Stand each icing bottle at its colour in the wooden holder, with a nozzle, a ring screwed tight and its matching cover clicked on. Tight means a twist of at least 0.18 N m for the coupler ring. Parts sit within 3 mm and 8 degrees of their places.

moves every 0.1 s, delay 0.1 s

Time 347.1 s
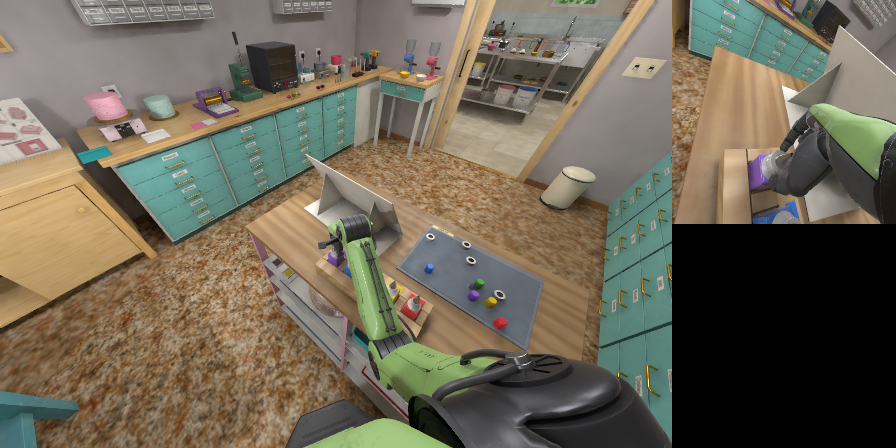C546 R500647366500600500475500597022t513521624i520572625m507544570r489542562e529630280 E483546

Rt491509500i508492500
Rt501511500i499490499
Rt508513499i493487497
Rt510512499i493488497
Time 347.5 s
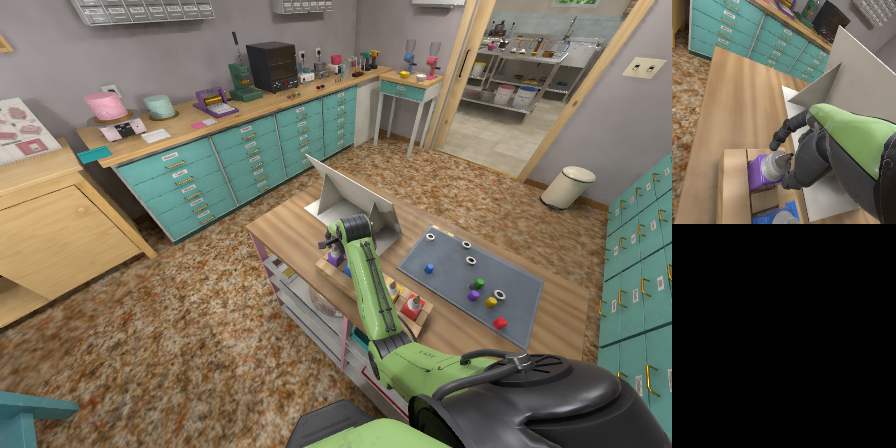C546 R500647366500600500475500597008t498530624i533562625m507544570r489542562e529630280 E483546

Rt511508499i494491497
Rt512507499i494491497
Rt512507498i493491496
Rt513507498i492491496
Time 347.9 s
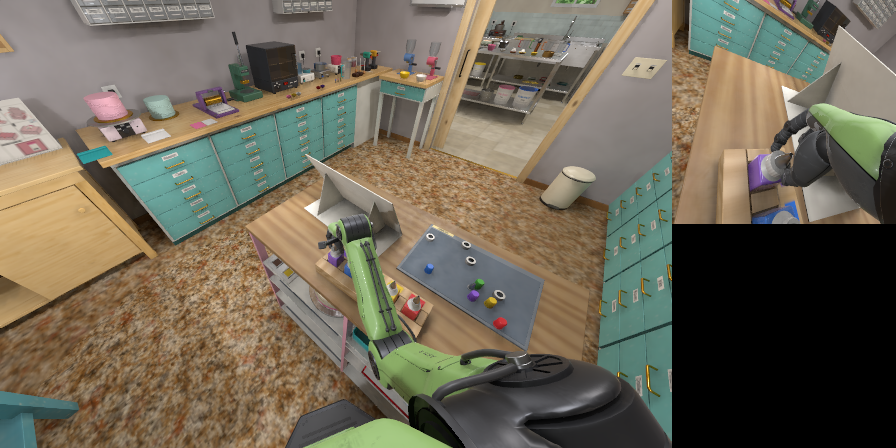C546 R500647366500600500475500597007t501531624i530562625m507544570r489542562e528630280 E483546

Rt513508497i491491496
Rt515509497i492491496
Ri493490497
Rt515511498i495490497
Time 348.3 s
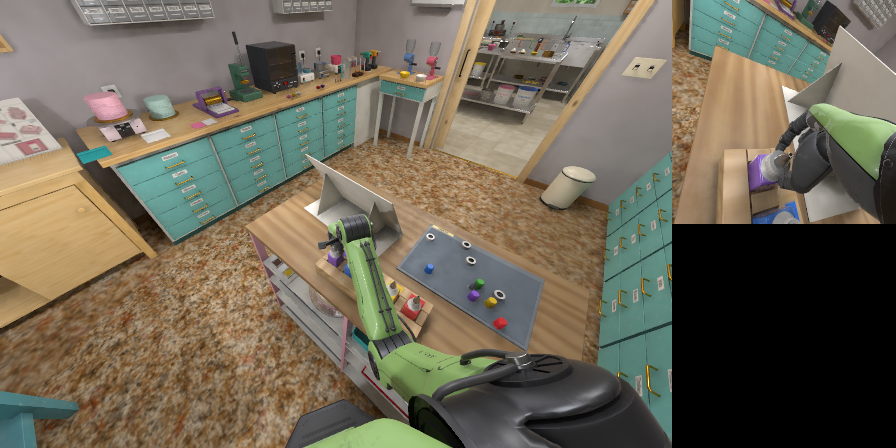C546 R500648365500600500474500597012t505528623i522565625m507544570r489542562e528630280 E483546

hold
Rt508495501i498505501
Rt507492501i498508501
R498500500t504493500i500507500
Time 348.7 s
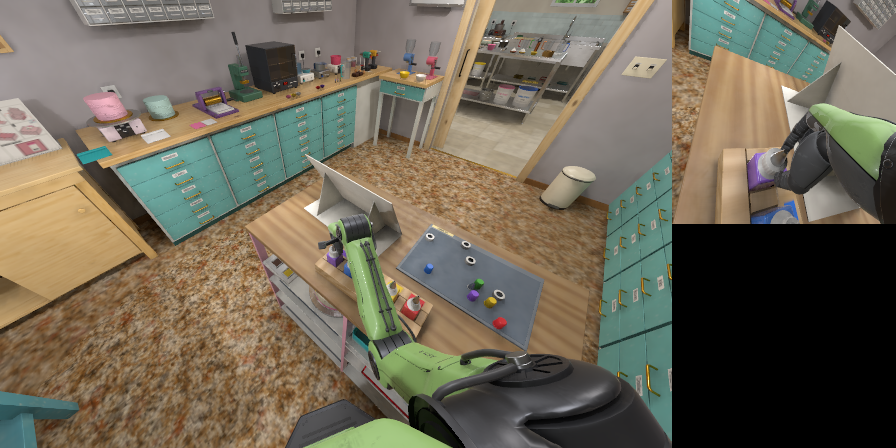C546 R500647366500600500474500597012t511528624i516565625m507544570r489542562e528630280 E483546

Rt495497500i507503500
Rt486503500i514498500
R502500500t483507500i517493500
Rt488509500i512492500
